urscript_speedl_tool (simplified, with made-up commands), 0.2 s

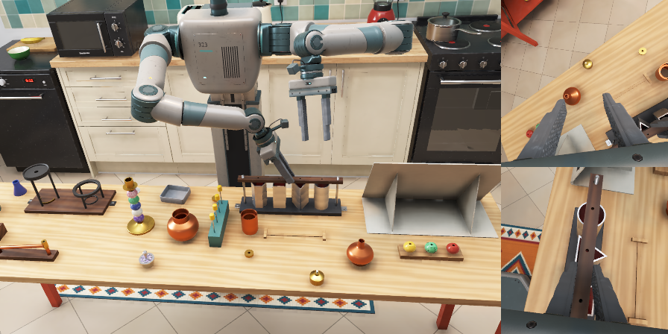R 86 909 1223, 46 89 -5, -11 0 -99, 23. L 150 651 1067, 4 91 -42, -84 26 48, 58. Base. Camera 1049, -3 57 82, 100 6 0

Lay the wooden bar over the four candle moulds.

right: speedl(in_tool([-0.007, 0.001, 0.014, 0.00, 0.00, 0.00]), a=5)
right: rq_move(229)
left: speedl(in_tool([0.000, 0.000, 0.000, 0.00, 0.00, 0.00]), a=5)
left: rq_move(140)
set_base([0.000, 0.000, 0.00])
